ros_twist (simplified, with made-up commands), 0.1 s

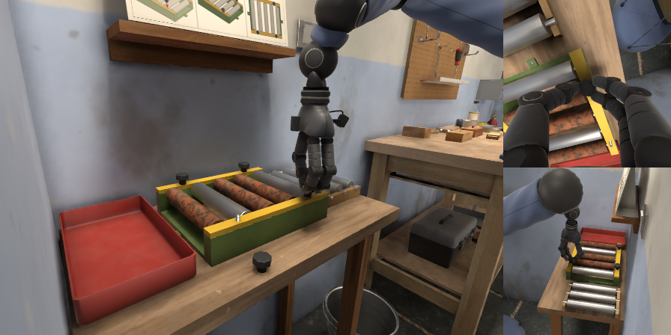R 581 -76 101, -1 0 -100, -73 68 0, 19, tips 0 -24 175, 15 18 176, -15 18 176. Base. Camera 391 475 298, 51 -82 -27, -84 -53 2

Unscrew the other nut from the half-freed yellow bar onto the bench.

twist: {linear: {x: 0.000, y: 0.000, z: 0.000}, angular: {x: 0.01, y: 0.01, z: 1.83}}
gripper: {position: 0.004}
thumb: {thumb_x: 0.000, thumb_y: 0.000, thumb_z: 0.000}
index: {index_x: 0.000, index_y: 0.000, index_z: 0.000}
middle: {middle_x: 0.000, middle_y: 0.000, middle_z: 0.000}
cmd_vel: {linear: {x: 0.000, y: 0.000}, angular: {z: 0.00}}
